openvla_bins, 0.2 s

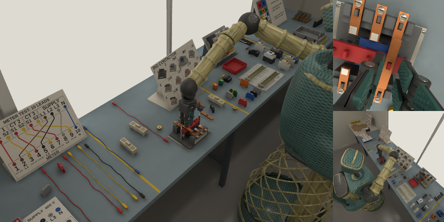R 108 57 1689, 0 74 67, -70 48 -53, 22. Base. Camera 1298, 0 -74 -67

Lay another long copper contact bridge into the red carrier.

132 111 118 128 128 128 52 128 128 128
